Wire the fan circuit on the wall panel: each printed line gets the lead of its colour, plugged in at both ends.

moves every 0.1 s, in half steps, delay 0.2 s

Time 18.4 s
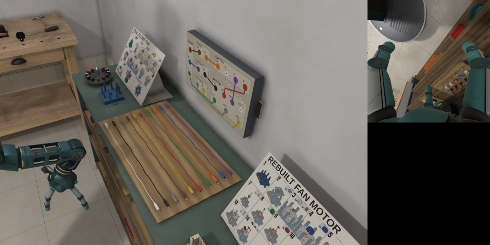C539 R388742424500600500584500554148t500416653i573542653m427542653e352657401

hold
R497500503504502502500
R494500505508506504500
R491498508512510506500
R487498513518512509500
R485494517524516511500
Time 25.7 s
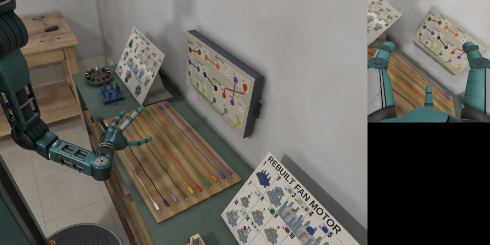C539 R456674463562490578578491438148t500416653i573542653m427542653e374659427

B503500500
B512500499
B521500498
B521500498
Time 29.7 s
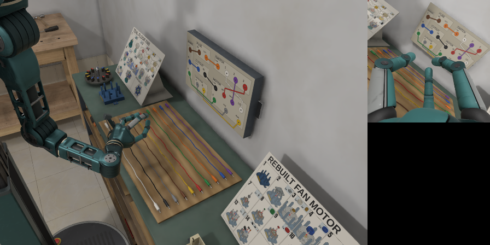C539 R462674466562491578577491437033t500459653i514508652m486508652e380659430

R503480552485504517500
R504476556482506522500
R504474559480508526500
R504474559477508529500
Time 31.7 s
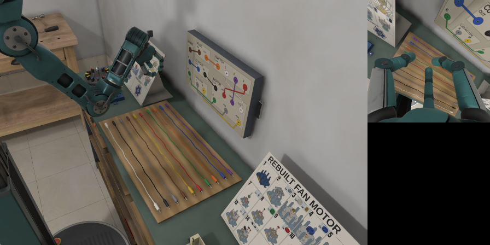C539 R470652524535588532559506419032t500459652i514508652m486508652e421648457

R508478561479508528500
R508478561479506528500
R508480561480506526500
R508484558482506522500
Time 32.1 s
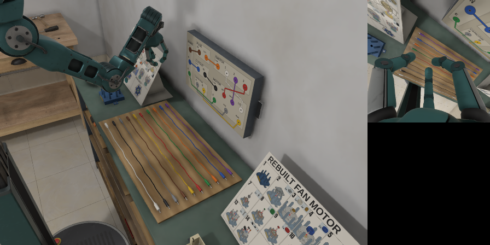C539 R471647537517597515553504415032t500459652i514508652m486508652e432633472

R506490555485506520500
R505498545490504513500
R504506533495502507500
R501506517
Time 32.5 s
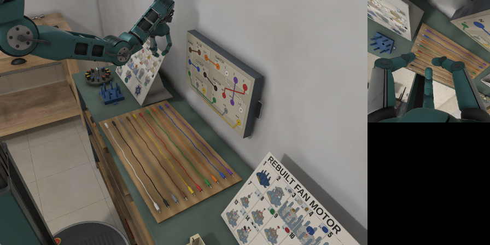C539 R473644548501600503549502413032t500459652i514508652m486508652e439613485

hold
hold
hold
R502504499
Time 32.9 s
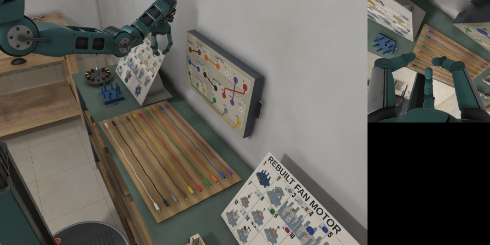C539 R473645552499600501548502412032t500459652i514508652m486508652e440606488

R500510500e500510500
R500518500e500520500
R500526500e500528500
R500534500e500536500
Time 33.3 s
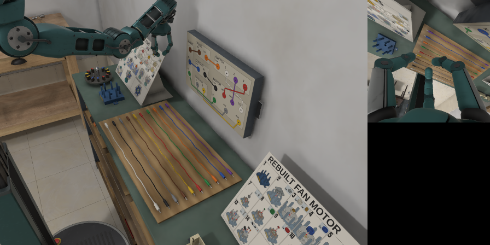C539 R473647552499600502548502412032t500459652i514508652m486508652e440607487

R500542500e500542500
R500552500e499548498
R500556500e499548498
R500550500e499546498
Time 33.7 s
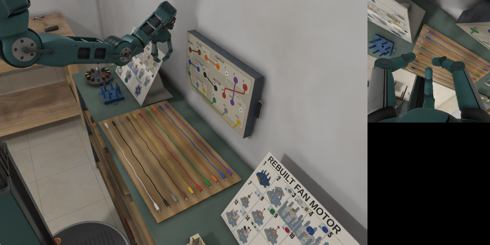C539 R473655552499600502548502412032t500459652i514508652m486508652e440615487

R500542500e500544500
R500544500e500546500
R500546500e500546500
R500546500e500546500
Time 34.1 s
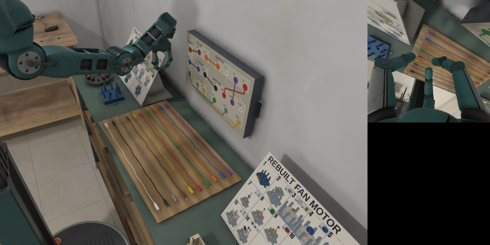C539 R473665552499600502548502412032t500459652i514508652m486508652e440624487

R500546500e500546500
R500546500e500546500
R500546500e500546500
R499546498e500546500
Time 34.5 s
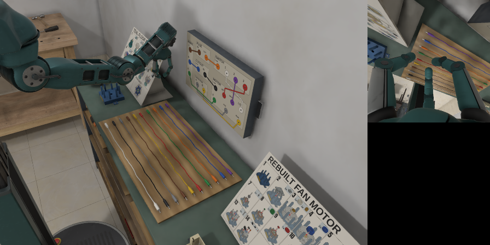C539 R473675552499600502548502412032t500459652i514508652m486508652e440634487

R500542497e500544500
R502540499e500542500
R500540500e500542500
R500542500e500542500
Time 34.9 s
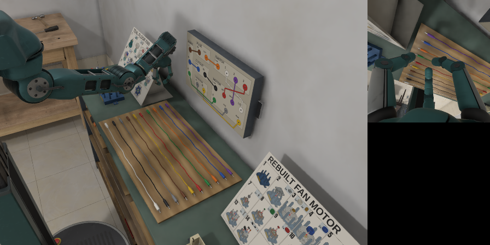C539 R473685551499600502548502412032t500459652i514508652m486508652e440644487

R500544500e500544500
R500544500e500544500
R500542500e500542500
R500538500e500540500
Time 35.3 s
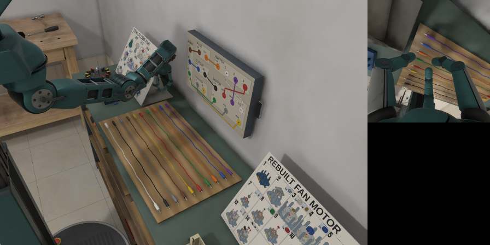C539 R473694552499600502548502412032t500459652i514508652m486508652e440653487

R500540500e500542500
R500544500e500544500
R500544500e500544500
R500540500e500542500
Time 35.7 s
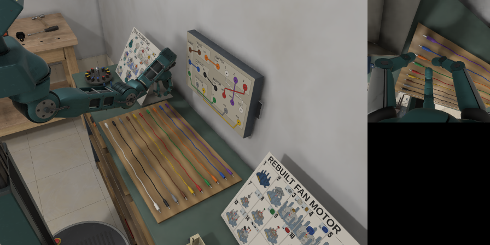C539 R473702552499600502548502412032t500459652i514508652m486508652e440662487

R500532500e501540502
R500522500e501530502
R500512500
R500502500
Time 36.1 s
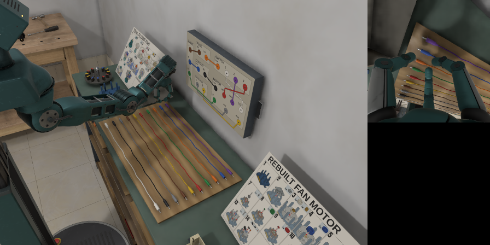C539 R473710552499600502548502412032t500459652i514508652m486508652e440671487

hold
hold
hold
R501502502
R501504502
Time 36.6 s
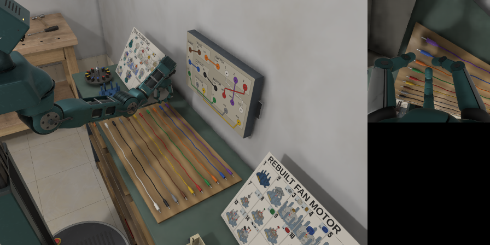C539 R473711552499600502548502412032t500459652i514508652m486508652e440672487

hold
hold
hold
R499518498500498500500
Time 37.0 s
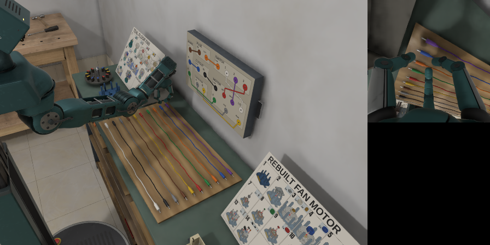C539 R473711552499600502548502412032t500459652i514508652m486508652e440672488

R497536500500496500500
R497544500500494500500
R498540501500494500500
R500534500500496500500
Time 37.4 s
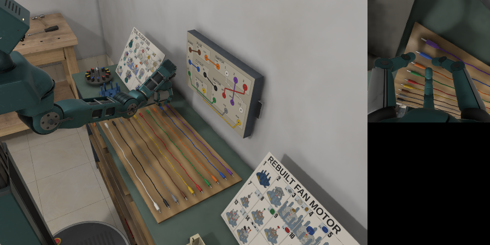C539 R473716552499600502550502413032t500459652i514508652m486508652e440674487

R500524500
R500518500
R500512500
R500508500
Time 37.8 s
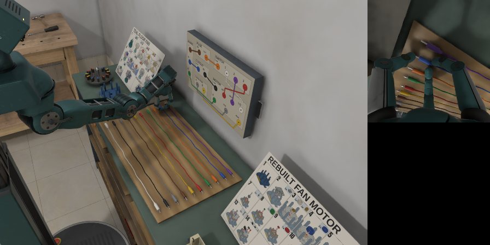C539 R473722552499600501552502415032t500459652i514508652m486508652e440675487

Rt500501500
Rt500502500
Ri499500501m501500501
hold
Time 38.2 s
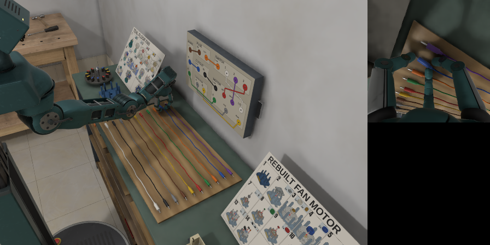C539 R473723552499600502552502415032t500459652i514508652m486508652e440675487

Ri499499501
hold
hold
hold
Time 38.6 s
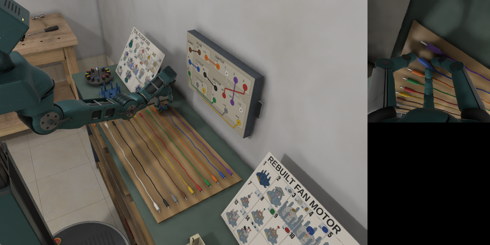C539 R473723552499600502552502415031t500461653i514508653m486508653e440675487

hold
hold
hold
Rt500499500i497498499m503498499
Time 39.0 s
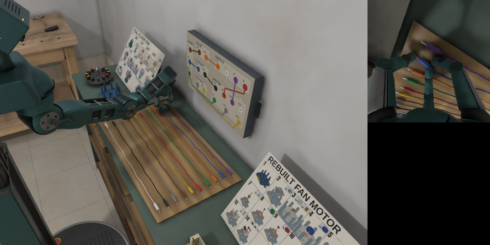C539 R473723552499600502552502415030t500461652i513508653m487508653e440675487

Ri492496499m508495499
Ri490494498m509495499
Rt500499500i490494498m509495498
Rt500499500i490494497m508496498
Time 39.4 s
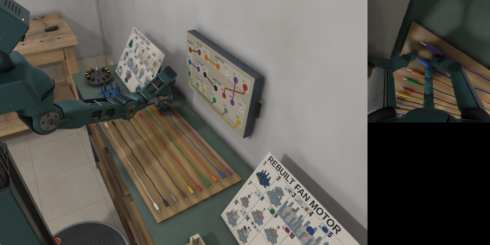C539 R473723552500600502552502415026t500460652i510506653m490506653e440675487

Ri494497497m505497497
Rt500501500i500500499m500500499
R500506500i502501499m499501499
Rt500503500i503502500m498501500
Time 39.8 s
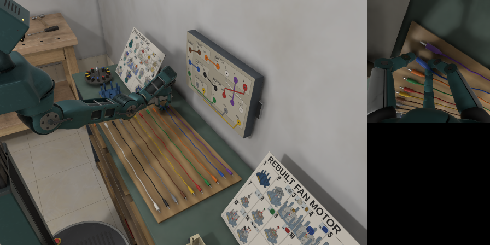C539 R473723552499600502552502415020t500459652i506503653m493504653e440675487

Rt500503499
Rt500503499
Ri502501500m498501500
R499504498501500502500i503502500m497502500
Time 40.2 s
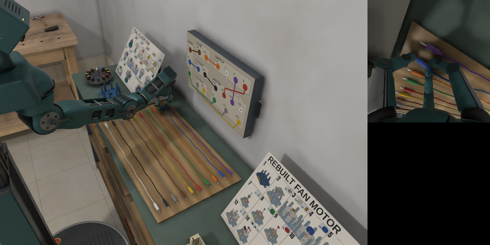C539 R473723552499600502552502415022t500461652i508505652m492505652e440675487

R500502497512500508500t500501500m497502501
R502498496523500515500t500499501i503502502
R502498496517500512500t500498501m498501502
R502500499i501501502
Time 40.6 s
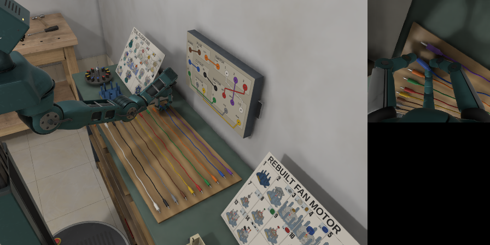C539 R473723552496600508552509415024t500462652i510506652m491505652e440677485

R500502500501500502500i500500501m501500501
Rt500499500i498499501m502499501
Ri497498500m503498500
R500504500501500502500t500503500i496498499m504498499
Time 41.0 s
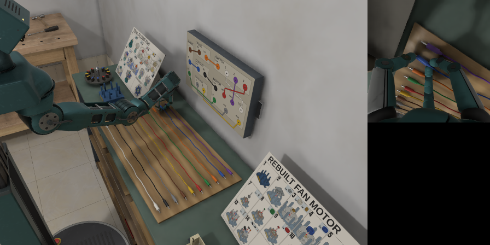C539 R473723552492599514551516416026t500460653i510506653m490506653e441679482

R500502500512500508500t500505500i497498498m503498498
R502500499524500517500t500505500
R502498499532500520500t500505500
R500498497533500522500t500505500
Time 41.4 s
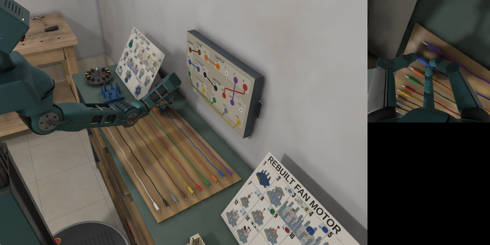C539 R473722552488597519551522417022t500463653i509505654m491505654e442680481

R500498497533500522500t500505500
R503496497533500522500t500505500m502499499
R503498497532500520500t500505500
R502498499532500520500t500505500
